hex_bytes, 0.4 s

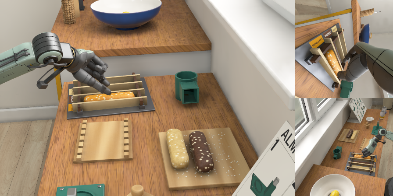R -152 564 1262, 69 72 9, -13 0 99, 25, tips 19 25 148, 19 87 150, 8 52 89, -14 48 79. Camera 1433, -2 44 90, 100 4 0

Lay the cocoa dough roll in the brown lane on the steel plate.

6B96B97E090C86191CB817FF7D580080282E800800800800800800800
